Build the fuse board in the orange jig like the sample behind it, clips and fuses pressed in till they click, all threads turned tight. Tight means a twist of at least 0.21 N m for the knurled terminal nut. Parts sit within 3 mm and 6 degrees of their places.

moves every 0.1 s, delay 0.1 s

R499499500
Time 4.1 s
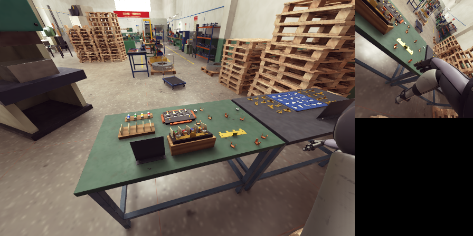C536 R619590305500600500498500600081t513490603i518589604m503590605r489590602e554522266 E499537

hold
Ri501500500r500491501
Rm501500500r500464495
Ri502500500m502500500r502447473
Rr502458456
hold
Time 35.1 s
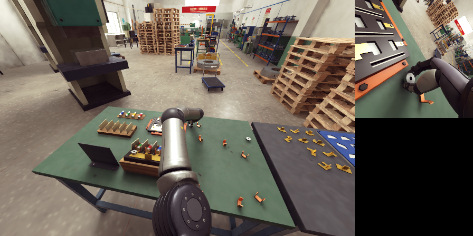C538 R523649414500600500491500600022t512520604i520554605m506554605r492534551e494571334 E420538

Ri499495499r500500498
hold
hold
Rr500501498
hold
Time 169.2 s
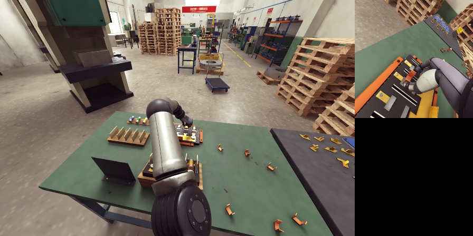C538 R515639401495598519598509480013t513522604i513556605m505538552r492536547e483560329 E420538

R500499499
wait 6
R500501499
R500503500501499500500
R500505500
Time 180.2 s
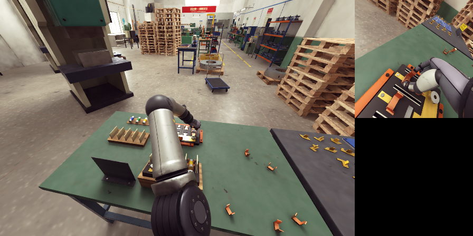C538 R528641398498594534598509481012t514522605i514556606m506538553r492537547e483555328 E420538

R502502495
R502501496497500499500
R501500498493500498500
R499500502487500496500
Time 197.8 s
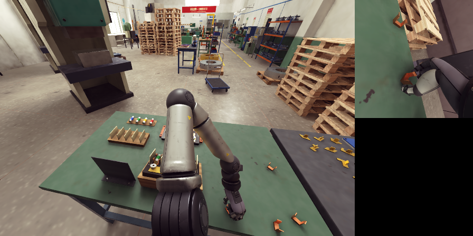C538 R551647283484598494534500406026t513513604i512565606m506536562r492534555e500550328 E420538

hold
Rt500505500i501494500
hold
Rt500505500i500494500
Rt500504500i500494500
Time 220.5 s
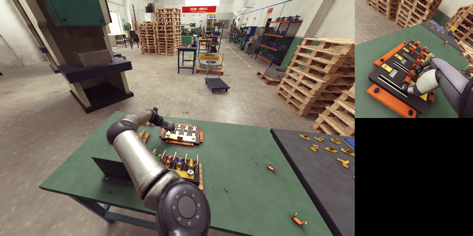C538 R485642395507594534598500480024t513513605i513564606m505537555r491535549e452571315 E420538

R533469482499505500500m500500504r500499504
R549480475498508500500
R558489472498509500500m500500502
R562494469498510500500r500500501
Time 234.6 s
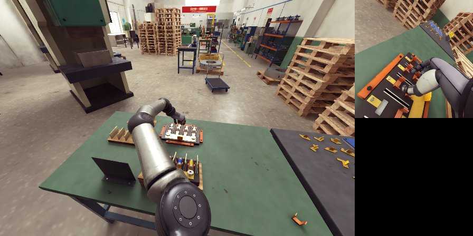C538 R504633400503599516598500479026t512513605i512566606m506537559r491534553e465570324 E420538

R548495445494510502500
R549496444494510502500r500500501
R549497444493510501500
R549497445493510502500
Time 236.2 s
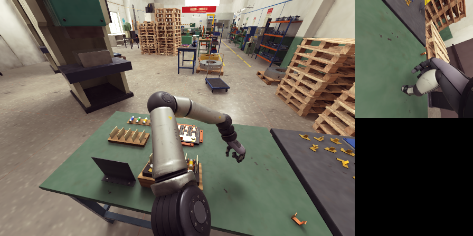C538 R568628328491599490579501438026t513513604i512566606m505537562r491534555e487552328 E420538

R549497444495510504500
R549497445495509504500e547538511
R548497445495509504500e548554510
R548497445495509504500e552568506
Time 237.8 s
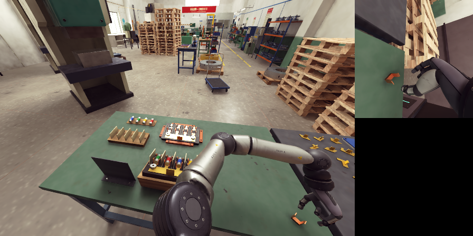C538 R615632276471594482554500416026t513513604i512566606m506537562r491534555e540591320 E420538

hold
R498499499
hold
R498499499
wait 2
R497510500
R497521500
R496531500
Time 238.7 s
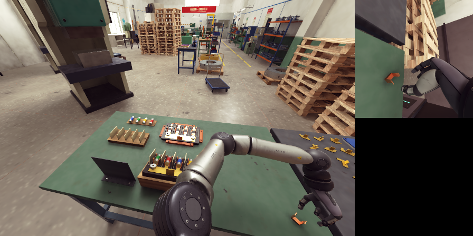C538 R615632276471594482555500416026t513513604i512566606m506537562r491534555e540591321 E420538

R498533500
R498530499
R499524499
R499515499
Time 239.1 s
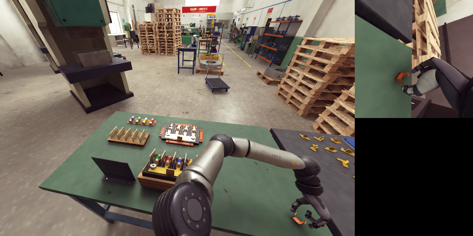C538 R614643276471594482555500416026t513513604i512566606m506537562r491534555e540593320 E420538

hold
hold
hold
hold
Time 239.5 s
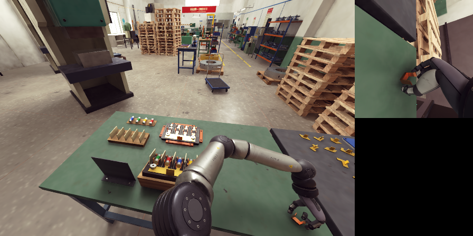C538 R614647276471594482554500416026t513513604i512566606m506537562r491534555e540594320 E420538

Rt500505500i500494500
hold
Rt500505500i500494500
Rt500504500i500494500
Rt500504500i500494500
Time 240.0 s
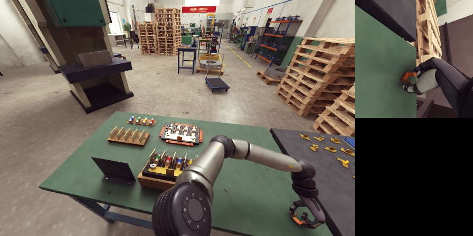C538 R614647276471594482555500416018t513518605i512559606m506537562r491534555e540594320 E420538

Rt500504500i501493500
Rt499500500i501497500
Rt500504499i501494498
Rt501509498i501490497m500500498r500500498
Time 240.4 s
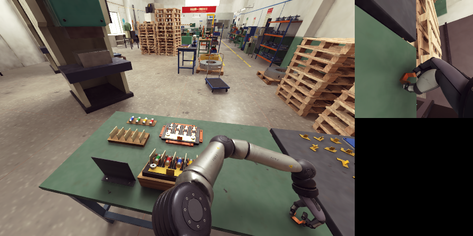C538 R614646276471594482555500416015t513519605i513555606m506537562r491534555e540594320 E420538

Rt501513497i501489496m500500497
Rr500500497
Rt501513497i502489497m500500497
Rr500500498
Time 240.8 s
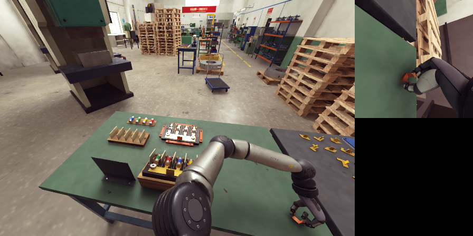C538 R614647276471594482555500416013t513520604i513554605m506537559r491534553e540594320 E420538

Rm500500497r500500498
hold
Rm500500497r500500498
R498497499
R498484500500499500500m500500498r500501498
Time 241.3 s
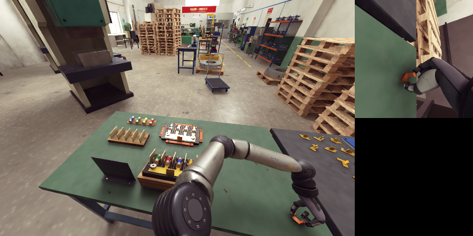C538 R614647276471594482555500416013t513520604i513555605m506537556r491534550e540594320 E420538

R495470504500496499500
R481469518501484499500
R465478534502472499500m500501499r500501498
R452488546502461499500
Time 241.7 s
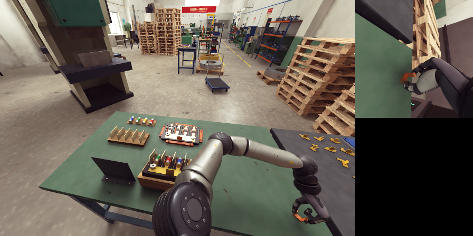C538 R612640277473594480559500419013t513520604i513555605m506537554r491535549e537591323 E420538

R447493551502457500500
R446494550501456500500e425447517
R446495550502456500500
R447495550502456500500
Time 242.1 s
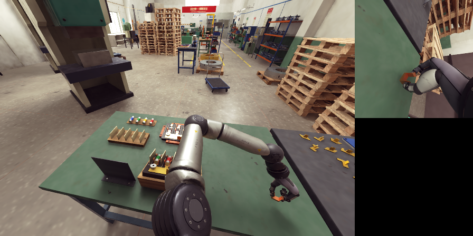C538 R598637293484595473589501454014t513520604i513555605m506538553r491536547e513577333 E420538

R447495551502455500500
R447495551502455501500
R447495550502455501500t502512497r500501500e465444475
R447494548501456502500e460467479
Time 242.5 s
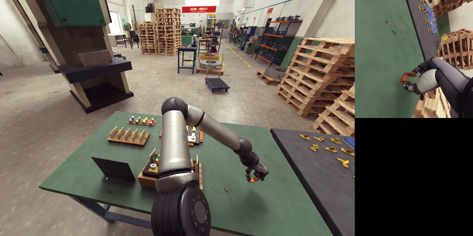C538 R581636311499596471600502504014t513520604i513555605m506538553r491536547e494556330 E420538

R448494548501455501500e451490484
R448495550501455501500e448506487
R448496551501454502500e453510487
R448496550501455502500e460507486
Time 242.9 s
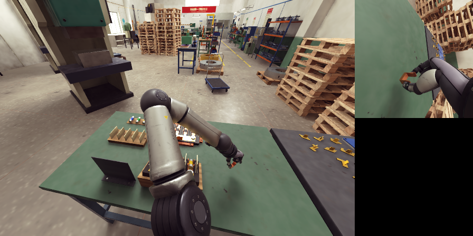C538 R564634327512596475585503552013t514520604i513555606m506538553r491536547e479549324 E420538

R448496549501455503500
R448496549501455503500
R449496550500454503500
R449496550500455502500
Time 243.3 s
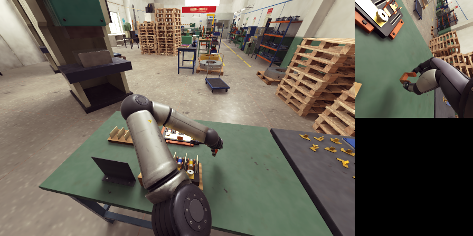C538 R547633344520597484548505587013t514520604i513555606m506538553r491536547e467551319 E420538

R449496550500455502500
R449495549500455502500
R449495549499455503500e505497502
R449495549499455503500
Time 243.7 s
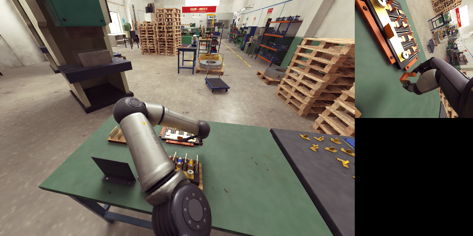C538 R530632362524597495498506600013t514520604i513555606m506538553r491536547e463551317 E420538

R450496550499455502500
R450496550499455502500
R450496549498455501500
R450496549498456501500
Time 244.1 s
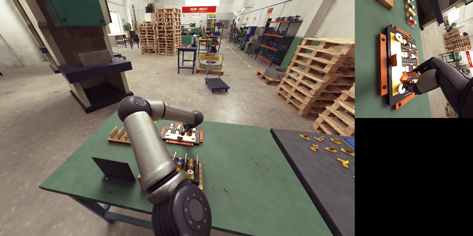C538 R514631379521598505448507585013t514520604i513555606m506538553r491536547e466551319 E420538

R451498549498456501500
R451505549498456501500
R454514547499458501500e535540526
R463522537499467500500
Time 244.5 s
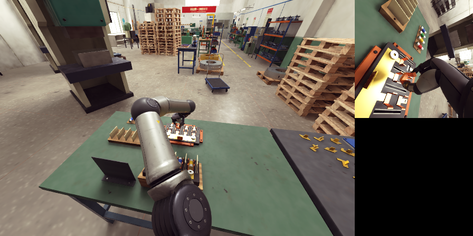C538 R497631396516598511413509549013t514520604i513555606m506538553r491536547e474557326 E420538

R475525525500478500500
R486518512500488500500
R494509504501495501500
hold
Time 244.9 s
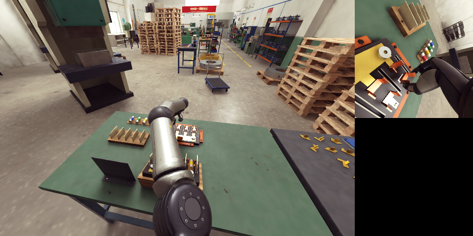C538 R487639406512598514402509519013t514520604i513555606m506538553r491536547e483569331 E420538

hold
hold
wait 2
R501499499
hold
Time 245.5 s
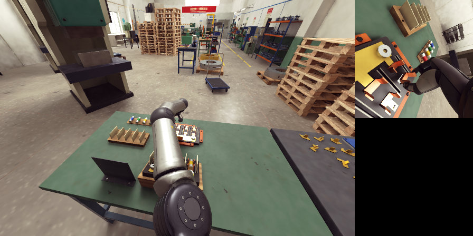C538 R486640407511598515402508518013t514520604i513555606m506538553r491536547e484570332 E420538

hold
hold
R500499498
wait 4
R500500500500498500500
R500502501500497500500
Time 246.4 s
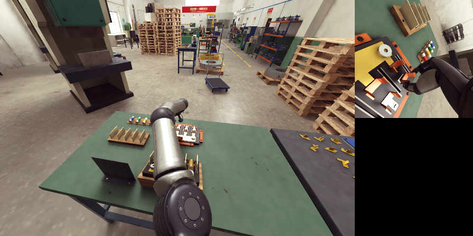C538 R487640407511598515402508518013t514520604i513555606m506538553r491536547e484570332 E420538

R500504501500497500500
R499505500
R498504501
R497502502501500500500
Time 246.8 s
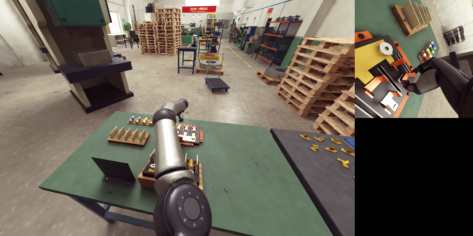C538 R486641407511598515402508515013t514520604i513555606m506538553r491536547e486572332 E420538

R497501502504500501500
R498500500507500502500
R500500496513500504500
R501501493517500505500
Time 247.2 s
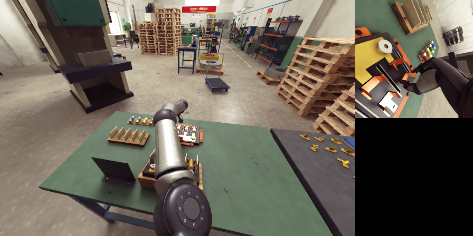C538 R486642408510598518401507516014t514520604i513554606m506538553r491536547e486572333 E420538

R501502492514501504500
R501502494
R501502496
hold
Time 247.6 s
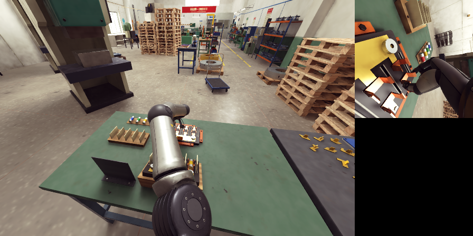C538 R486642407506594533401500517014t514520604i513554606m506538553r491536547e483566331 E420538

hold
hold
Rt500506499i500494498
R501498499t501500500i500499500
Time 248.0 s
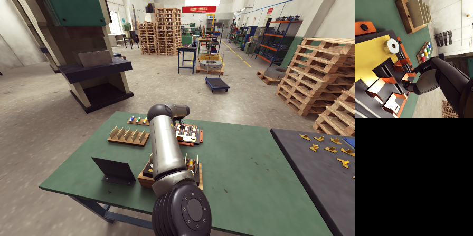C538 R486643407506594533401500517014t514520604i513554606m506538553r491536547e483565331 E420538

Rt500498500i500501500
R501498499t500497500i501503500
R501498498t500496500i501503500
R501496498t499493500i500510500m500499502r500499502
